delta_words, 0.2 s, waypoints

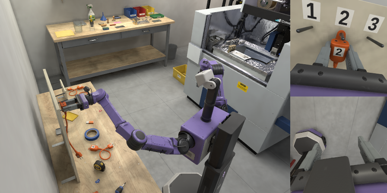R 543 1070 1693, 0 100 0, 70 0 72, 94. L -431 743 919, -88 -1 -48, -48 0 88, 39. Base. Camera 1240, 1 59 81, 100 -2 0

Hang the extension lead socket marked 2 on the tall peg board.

R right 0 L right 0 close 10 B500500500
